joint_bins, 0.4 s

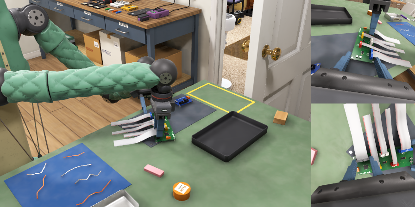R joints 88 -7 -86 47 -95 97 -1, 923 223 34, -6 -10 -99, -82 58 -1, 38. L joints 20 30 -1 115 54 -71 166, 812 322 18, 72 -49 -50, -56 -83 -1, 69. Torso joints 567. Camera 1585 -418 670, -62 60 -50, 71 70 -4

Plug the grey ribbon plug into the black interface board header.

127 127 127 126 127 127 127 0 128 128 128 127 128 128 128 137 128
